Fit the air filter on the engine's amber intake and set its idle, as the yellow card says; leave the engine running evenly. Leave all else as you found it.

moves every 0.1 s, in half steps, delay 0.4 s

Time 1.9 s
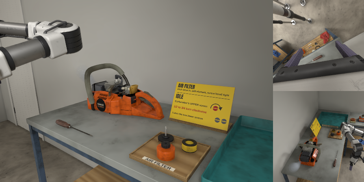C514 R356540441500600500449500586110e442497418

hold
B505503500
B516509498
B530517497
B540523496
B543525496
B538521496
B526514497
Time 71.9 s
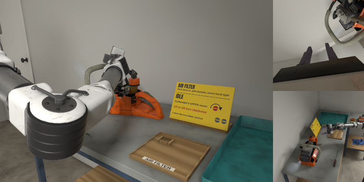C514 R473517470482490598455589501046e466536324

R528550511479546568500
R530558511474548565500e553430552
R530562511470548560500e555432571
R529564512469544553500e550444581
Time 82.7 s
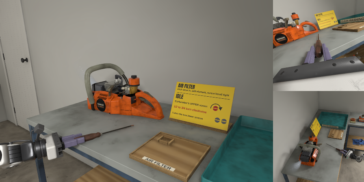C514 R446590418586501550550500414025e377539315

R500486500
R502488499
hold
hold
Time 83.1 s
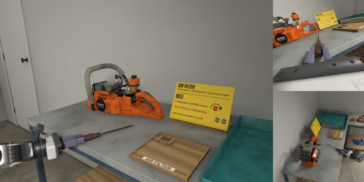C514 R446590418586501550550500414024e377539315

hold
R500476500500498500500
R497450497497496497500
R494422492494486492500
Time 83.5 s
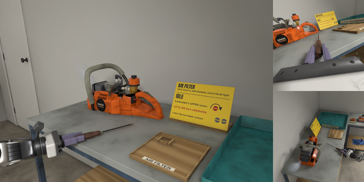C514 R447588418586502550550500414024e377537314

R489406491488478489500
R491394492485470486500
R494398502484466485500
R505422530483462483500
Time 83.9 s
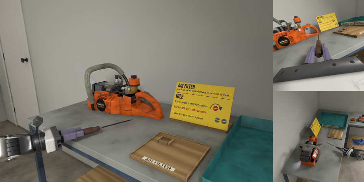C514 R446581417585501552552498415024e377533313

R515454558481462484500
R525488579484464487500
R527510584487470490500e576490556
R523516573491478492500
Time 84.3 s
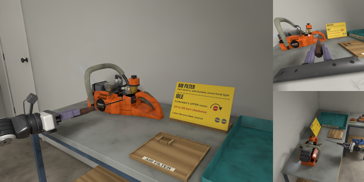C514 R445560417571500570569483430025e376509307

R517512551493484495500
R508506525
hold
R500500500500500500500
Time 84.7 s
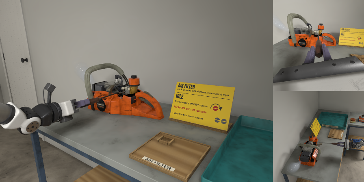C514 R450558433552504585582470451025e389500316

hold
hold
hold
R505504506
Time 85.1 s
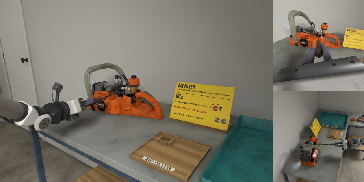C514 R451559438548505588584468456025e395501321

R509506513
R509506516
R507502515
R506500510
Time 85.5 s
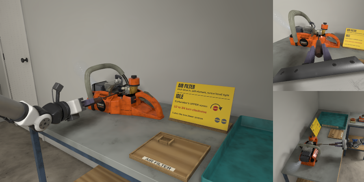C514 R451559438548505588584468456025e395501321

R505500509
R504500507
R502498506
R503498503
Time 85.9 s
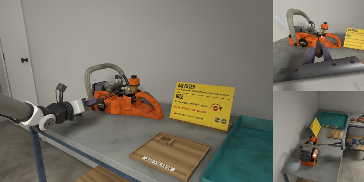C514 R453560441548505588584468456025e397503323

R501500502
hold
hold
R500500503
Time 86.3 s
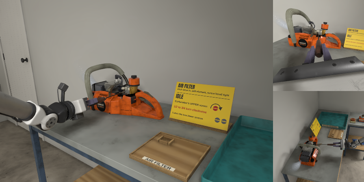C514 R454560443548505588584468456025e398503324

R501500504
hold
hold
hold
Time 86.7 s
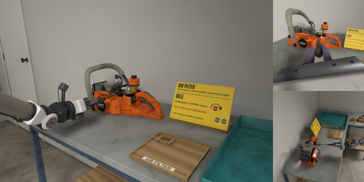C514 R454560443548505588584468456025e398503324

R501500502
R503500503
hold
hold
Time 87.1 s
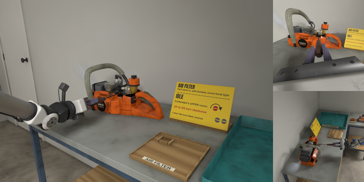C514 R454561443548505588584468456025e399504324

R499498496
R497498490
hold
R500500500
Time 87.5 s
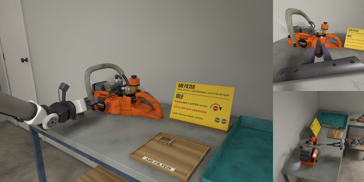C514 R454561443548505588584468456025e399504324

R504502507
R505502509
R504500507
hold
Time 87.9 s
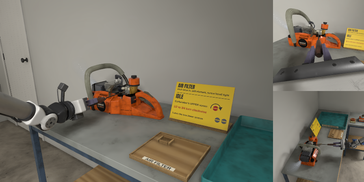C514 R454560442548505588584468456025e398503323

hold
R500498500
R497498497
R500498500
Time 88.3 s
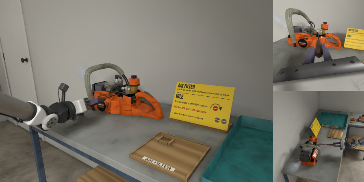C514 R454561443548505588584468456025e398504324

R501500504
hold
hold
R500500500
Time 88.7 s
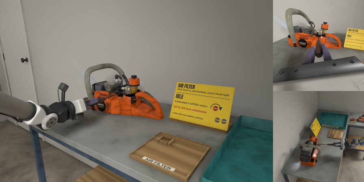C514 R454560443548505588584468456025e398503324

R499500496
R500500500
R503500503
R502500506
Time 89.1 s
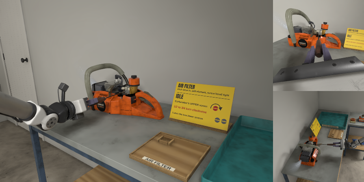C514 R454560443548505588584468456025e398504324

hold
hold
R500500497
R499500496
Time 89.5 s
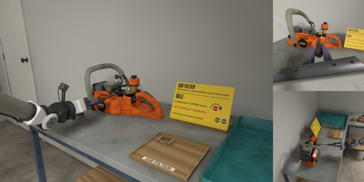C514 R454560443548505588584468456025e398504324

R500500500
R502500506
hold
hold
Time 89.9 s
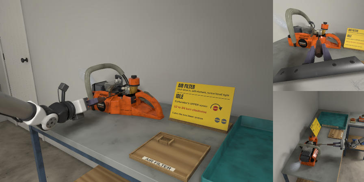C514 R454561443548505588584468456025e398504324

hold
R495502507502504499500
R488506513503510497500
R479508518505514496500
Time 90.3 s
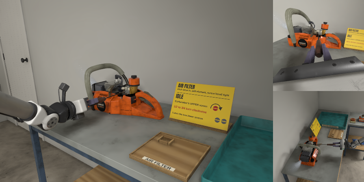C514 R455561443548505588584468456025e398504324

R476510521505516496500
R477510519507516499500
R483508517511514507500
R490506513521508522500
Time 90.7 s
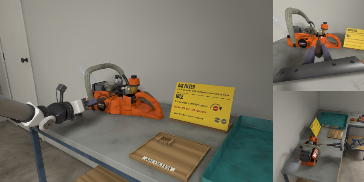C514 R452562445552504585581467452024e398507324

R498502507532504538500
R503500503545502556500
R504498502553502568500
R504500502555502571500e463560484
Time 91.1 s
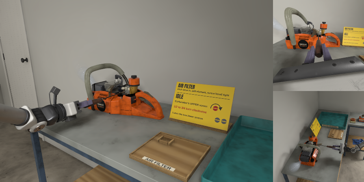C514 R448564448561500580577473442024e398515325

R506500500553502565500
R505500503535502541500
hold
R505498503503502503500
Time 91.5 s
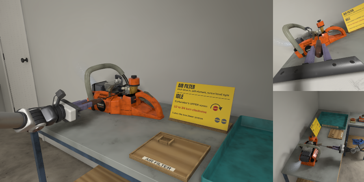C514 R447564448561500579577525441025e393525322

hold
hold
R505500503527502532500
R507502502552502566500
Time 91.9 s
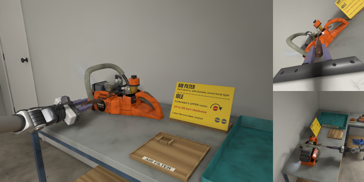C514 R447564448561500579567554448025e387533320

R507502502564502582500
R507504502564504582500
R505504503563504583500
R505504503564502585500
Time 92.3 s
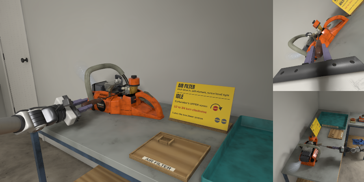C514 R448564448561500579562563452025e386535319

R505506503564502585500
R504506505564502585500
R504506505563502583500
R502506506563502583500
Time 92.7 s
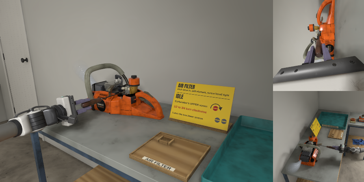C514 R448565447561501580512599490025e373551320

R502504506564502585500
R501504507563502586500
R501502507561502584500
R501502507563500583500
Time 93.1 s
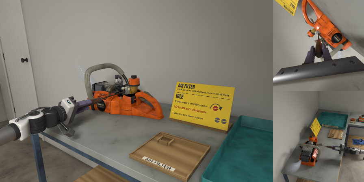C514 R448566447560500580449577539025e365561323

R501502507564500585500
R501502507559500578500
R501500507539500551500
hold
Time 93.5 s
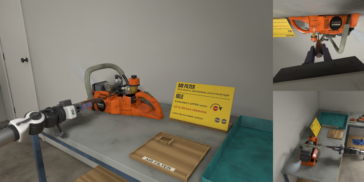C514 R447566448560500580421512560025e360567326

hold
hold
R496500495498500501506
R490500485
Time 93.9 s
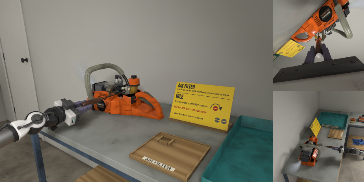C514 R447566448560499580428457554025e357570329

R485492473489502493500
R485478470476506484500e496466464
R497462479454512468500e527452467
R511450491437518457500e563442475
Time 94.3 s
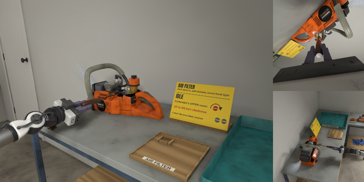C514 R446566448561500579428457555025e357570328

R517448501426520450500e590438489
R517454504425520449500e600436504
R515464505422518448500
R514470507419514451500
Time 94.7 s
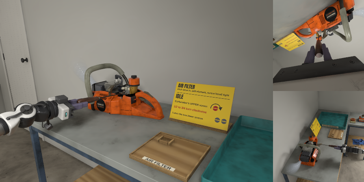C514 R445560443566509575427483566025e357563322

R512478505413510456500
R508484503409508462500e615380549
R504488505407504469500e607372564
R500490506405502476500e595374577
